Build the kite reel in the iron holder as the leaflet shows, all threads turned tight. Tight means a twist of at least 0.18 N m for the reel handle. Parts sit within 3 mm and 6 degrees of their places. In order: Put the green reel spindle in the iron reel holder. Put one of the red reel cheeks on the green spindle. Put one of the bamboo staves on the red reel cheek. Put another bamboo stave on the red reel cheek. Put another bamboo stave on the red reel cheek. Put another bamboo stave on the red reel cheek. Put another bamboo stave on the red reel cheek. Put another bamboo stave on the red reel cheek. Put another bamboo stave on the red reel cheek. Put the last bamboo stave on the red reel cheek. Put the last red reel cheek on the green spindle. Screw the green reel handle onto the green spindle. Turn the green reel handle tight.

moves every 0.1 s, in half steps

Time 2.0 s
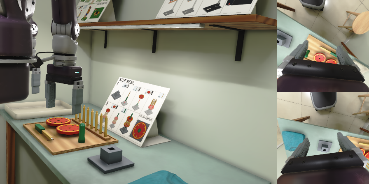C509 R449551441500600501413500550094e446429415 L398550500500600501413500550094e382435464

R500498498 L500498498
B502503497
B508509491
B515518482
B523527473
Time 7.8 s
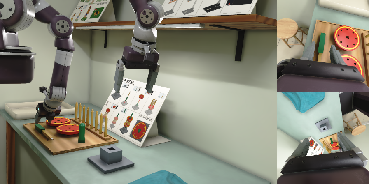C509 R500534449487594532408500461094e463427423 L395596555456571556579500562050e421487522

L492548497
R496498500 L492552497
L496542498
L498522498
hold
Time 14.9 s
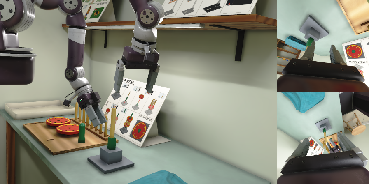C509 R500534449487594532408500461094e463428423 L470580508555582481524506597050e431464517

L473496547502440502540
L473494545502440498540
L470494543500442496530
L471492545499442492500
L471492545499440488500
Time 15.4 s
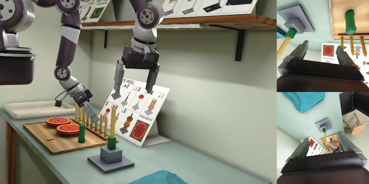C509 R500534449487594532408500461094e463428423 L463578521560579512470509595094e429463515

L468492544496440484500
L466492540496444480500
L466492538496446476500
L464494538493446475500
L461494534493446473500
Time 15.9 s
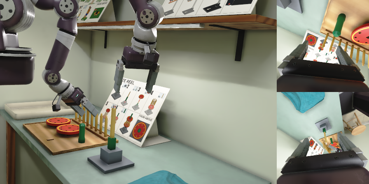C509 R500534449487594532408500461094e463428423 L454577531562569538430525567094e429469513

L459494532493448469500
L459494530492450465500
L459496528492452465500
L457496527492454463500
L454498523492456461500
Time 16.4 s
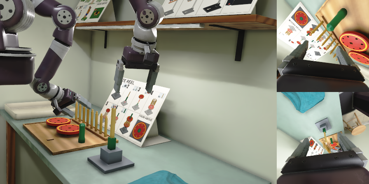C509 R500534449487594532408500461094e463428423 L443576539559553561421554529094e429479509

L452500519491458457500
L452502517491460455500
L449506515491462455500
L449508513491466455500
L449510509491468451500
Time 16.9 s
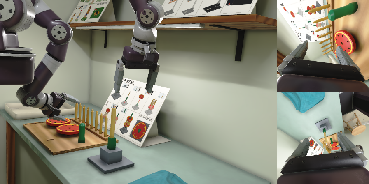C509 R500534449487594532408500461094e463428423 L430577543554536576447585498094e426493504

L450514505491470451500
L450518503489472449500
L454522501489476451500
L466534500492482465500
L478542500496490478500
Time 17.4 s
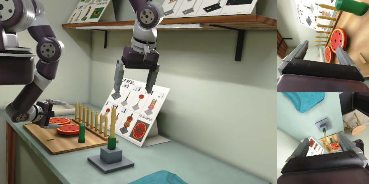C509 R500534449487594532408500461094e463428423 L419585544549521585487598483094e421509496

L488528499
hold
hold
hold
hold
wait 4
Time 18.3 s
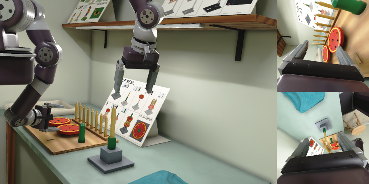C509 R500534449487594532408500461094e463428423 L419587543548521585489598482094e419514496

L500522502500498498500
L502544504
L501540506
L501526510
L506512517
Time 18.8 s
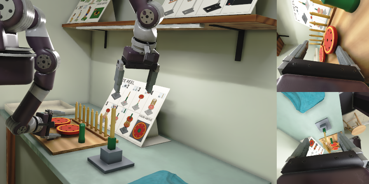C509 R500534449487594532408500461094e463428423 L420595545548520586490598482094e417520498

L510504521
L512500521
L508498517
L503498510
L500500504
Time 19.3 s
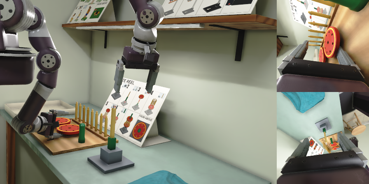C509 R500534449487594532408500461094e463428423 L422596550548520586490598482094e416520505

hold
hold
L498498500500500500460
L498498500500500500460
L498498500500500500460
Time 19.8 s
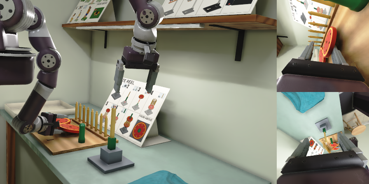C509 R500534449487594532408500461094e463428423 L423596550548520585490598482054e416520506

L498498500500500500460
L496500500500500500463
hold
L498490498
L500452498
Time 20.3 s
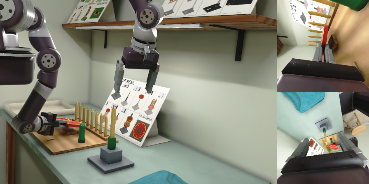C509 R500534449487594532408500461094e463428423 L422595550548521585490598482012e416519506

L504414498500502498500
L521406488498512496500
L540414478497522494500
L553428468499530494500
L560440462497534494500
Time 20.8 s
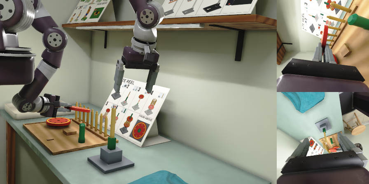C509 R500534449487594532408500461094e463428423 L430574545560522577489597480012e421498507

L564446455497536492500e513458511
Re502498502 L562450453497538492500e509460513
Re500502500 L559452452497538492500e493456513
Re498504500 L557452450497538492500e487454511
Re498504500 L553454448499538492500e483456510
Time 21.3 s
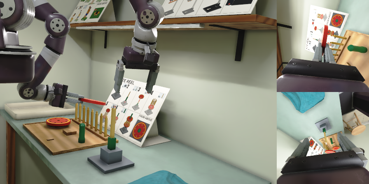C509 R500534449487594532408500461094e463428423 L447560533583520552488597481012e422485509

Re498504500 L551456446499538490500e483462510
L549458447499538490500
L547460447501538492500
L543464445503538492500
L539470446503538492500
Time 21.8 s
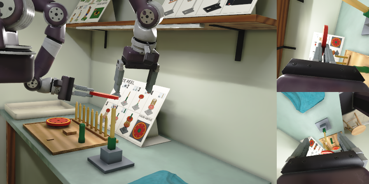C509 R500534449487594532408500461094e462428423 L460550518597514521489598486012e420476512

L537474446501538490500
L533478448501538490500
L527482451503538492500
L523486451505538491500
L519490452505538491500
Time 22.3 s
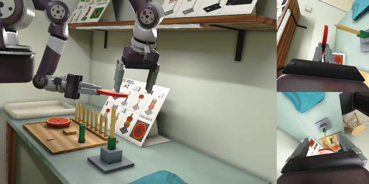C509 R500534449487594532408500461094e462428423 L469545504599507487492599492012e419474515

L518494456505536489500
L514502458505536489500
L510508461507536491500
L505514469507532493500
L501520476505526493500
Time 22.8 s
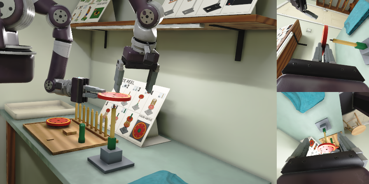C509 R500534449487594532408500461094e462428423 L473547493590501456498600499012e420478519

L499514486502516496500
hold
hold
hold
hold
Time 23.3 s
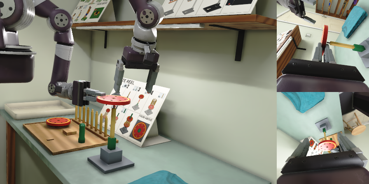C509 R500534449487594532408500461094e462428423 L473549491587500450500600500012e421481520

hold
hold
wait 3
L500508504502500496500
L503518506
L500522504500502498500
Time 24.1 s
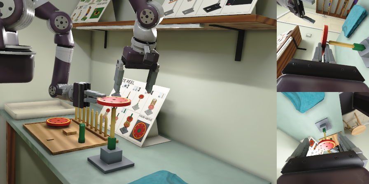C509 R500534449487594532408500461094e462428423 L474551492587499450501600501012e421484521

L498522502
L498522500
L498522500
L498512500
L496502500
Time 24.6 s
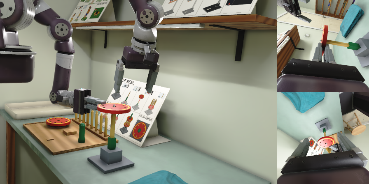C509 R500534449487594532408500461094e462428423 L474557492586499449502600500012e421490521

hold
hold
L498528500
L498558500
L498570500
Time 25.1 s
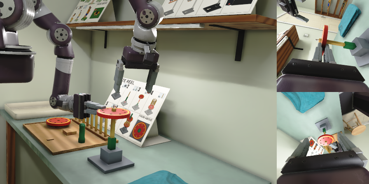C509 R500534449487594532408500461094e462428423 L474564492586499449502600500012e420496521

Re508496501 L496570500
L496570500
L496568500
L496552500
L496532500
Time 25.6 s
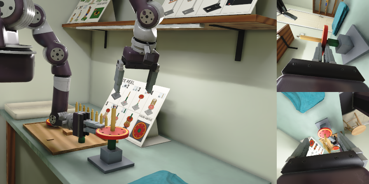C509 R500534449487594532408500461094e463427423 L474582492586498449502600500012e417515519

L496514500
hold
hold
hold
L498498500500500498518
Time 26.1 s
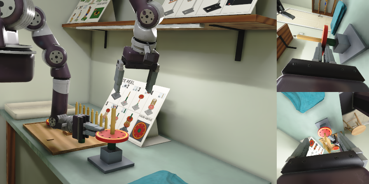C509 R500534449487594532408500461094e463427423 L474584492586499449501600501016e417516519

hold
hold
hold
L485498508
L464494520
L459470530502496502506
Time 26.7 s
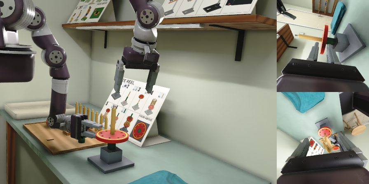C509 R500534449487594532408500461094e463427423 L470583495586499449502600501030e415516522

L474436537504492502500
L507420552508482503500
L541428570515468508500
L559446582520460514500
L555462587524460520500
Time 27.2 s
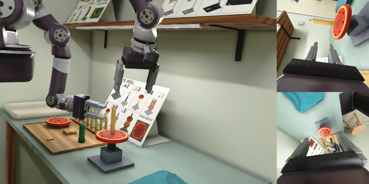C509 R500534449487594532408500461094e463427423 L475567511595510471493599511036e417493527

L543478588527462525500
L531490587529466531500
L519498583530470535500
L508504578530472539500
L497510573530476541500
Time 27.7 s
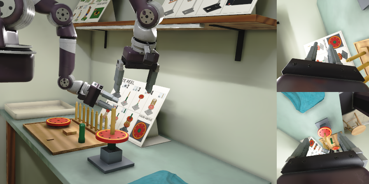C509 R500534449487594532408500461094e463427423 L483565534591541506459586530036e420474525

L489512568531480543500
L481514564529484545500
L474514559527490547500
L472512543523498548500
L474514521515508551500
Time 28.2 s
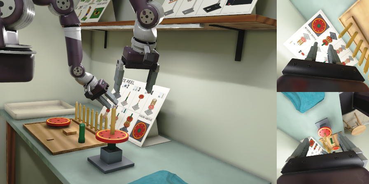C509 R500534449487594532408500461094e463427423 L478569550566569529427553542036e420464523

L476514500507516552500
L476514486499524550500
L476514478495528547500
L473512477493528545500
L478506480493532545500
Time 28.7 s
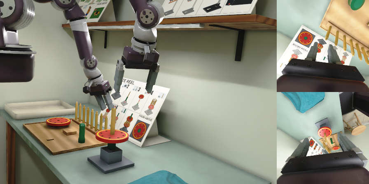C509 R500534449487594532408500461094e463427423 L472574547535592518422518560036e423459522

L487500487494536543500
L496506498496534535500
L503524508500526522500
L503526510501516512500
L500512504
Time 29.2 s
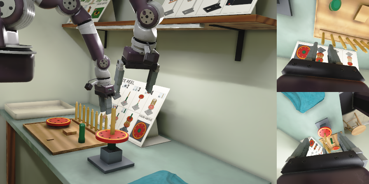C509 R500534449487594532408500461094e463427423 L471578547513599510438500578036e427465524

L500500500500502500500
hold
hold
hold
hold
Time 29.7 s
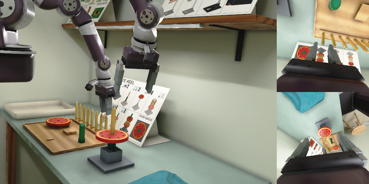C509 R500534449487594532408500461094e463427423 L471578547512599510438500579036e427465524

L500524502
L500548502
L500554502502500500500
L498546500
Re502504500 L498524498e509522505
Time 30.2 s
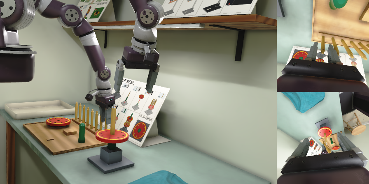C509 R500534449487594532408500461094e463427423 L472590547512599510438499579036e429475524

L498504500
hold
L498498500500500500464
hold
hold
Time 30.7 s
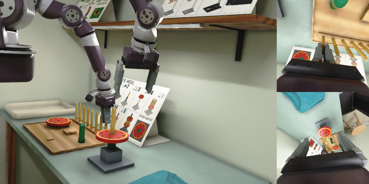C509 R500534449487594532408500461094e463427423 L472590547512599510438499579012e430476525

hold
L498492500
L498456498
L501418492
L509412467
L518424442
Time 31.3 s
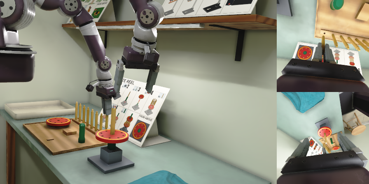C509 R500534449487594532408500461094e463427423 L473577544513599510438500579012e429463522

L526438425
L530446418
L529448415
L529448415
L529448415
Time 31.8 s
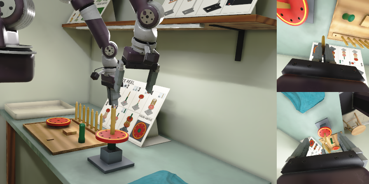C509 R500534449487594532408500461094e463427423 L481562522512599511438499579012e430452506

L529452415
L529462415
L530472417
L528486419
L526494419
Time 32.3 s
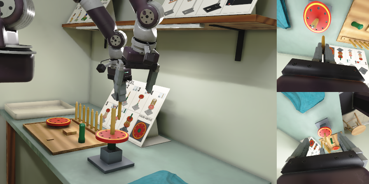C509 R500534449487594532408500461094e463427423 L490553499512599510438499579012e431450493

L516496422
L504498427
L495502430500502498500
L490510439
L490526463
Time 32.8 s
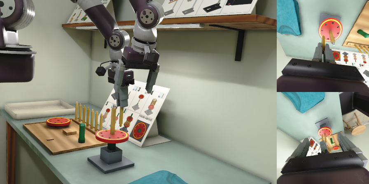C509 R500534449487594532408500461094e463427424 L492554480512599510439499579012e432452481

L495540486
L498530498
hold
hold
hold
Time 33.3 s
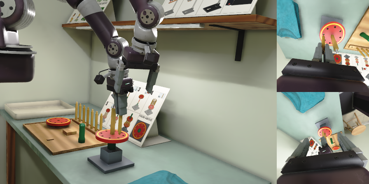C509 R500534449487594532408500461094e463427424 L491560478512599510439500579012e433456480

hold
hold
hold
hold
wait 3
L496504500
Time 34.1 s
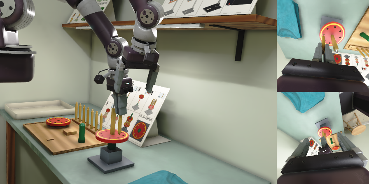C509 R500534449487594532408500461094e463427423 L491560478513599510439500579012e433456480

L494512501
L496516500
L496518498
L496516500
L496510500
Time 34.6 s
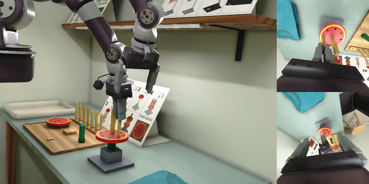C509 R500534449487594532408500461094e463427423 L491565478512599510439500579012e434460480

L498504500
hold
hold
L496498500500500500510
L496498500500500500508
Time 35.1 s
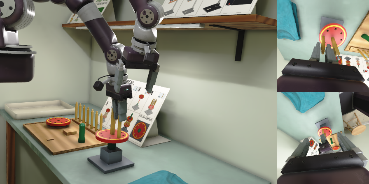C509 R500534449487594532408500461094e463427423 L491565478512599510439500579021e434460480

hold
hold
L498492500
L498460500
L496426502
L491416513
